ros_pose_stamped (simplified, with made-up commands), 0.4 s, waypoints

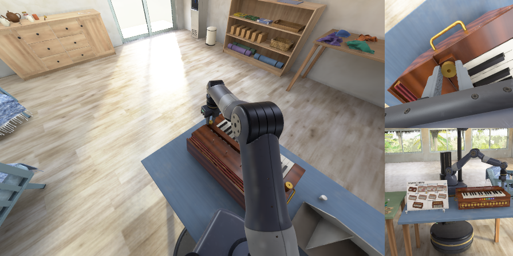R 487 444 175, 0 0 -100, 89 -45 0, 26. Base. Camera 1 202 775, 50 38 -78, 61 -79 0
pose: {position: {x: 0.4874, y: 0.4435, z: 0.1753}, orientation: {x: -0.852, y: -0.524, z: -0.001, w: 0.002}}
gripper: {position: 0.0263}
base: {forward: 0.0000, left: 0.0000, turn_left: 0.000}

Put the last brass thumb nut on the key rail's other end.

pose: {position: {x: 0.4883, y: 0.4427, z: 0.1763}, orientation: {x: -0.852, y: -0.524, z: -0.001, w: 0.001}}
gripper: {position: 0.0413}
base: {forward: -0.0001, left: 0.0000, turn_left: 0.000}
